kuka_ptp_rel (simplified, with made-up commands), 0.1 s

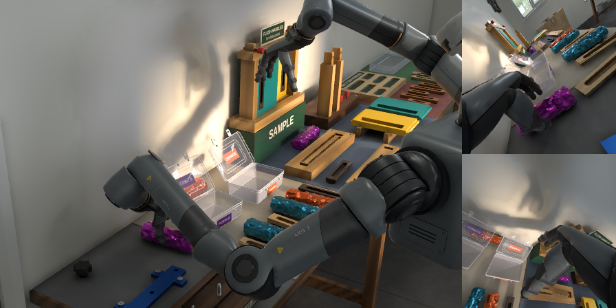R joints 92 53 -54 82 -109 89 -134, 623 -66 334, 0 0 -100, 100 0 0, 96, tips 17 -13 122, 29 106 124, 6 107 125, -18 107 121. L joints 28 44 0 82 89 -89 -61, 600 315 48, 6 -21 -98, -30 93 -22, 55, tips 17 -11 124, 27 -83 125, 6 -82 124, -16 -83 121. Torso joints 580. Base. Camera -440 1113 826, 66 -63 -41, -69 -73 2

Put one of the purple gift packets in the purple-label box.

L: PTP_REL {A1 -0.13, A2 -0.18, A3 -0.14, A4 -0.30, A5 -0.13, A6 0.24, A7 -0.42}
L: GRIP(55.2)
